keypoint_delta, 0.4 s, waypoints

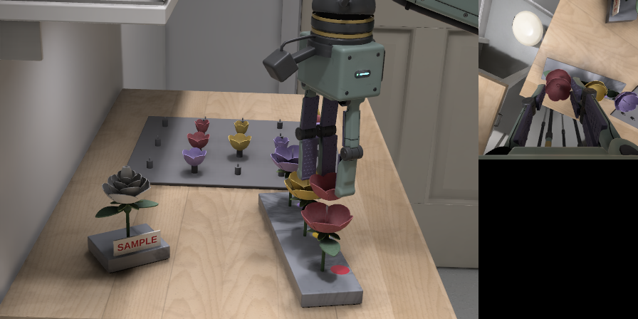R 109 333 806, 0 100 0, -45 0 89, 44. Base. Camera 1327, 1 37 93, 100 -3 0

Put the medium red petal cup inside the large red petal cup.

R499507500498501504502501496 B500500500
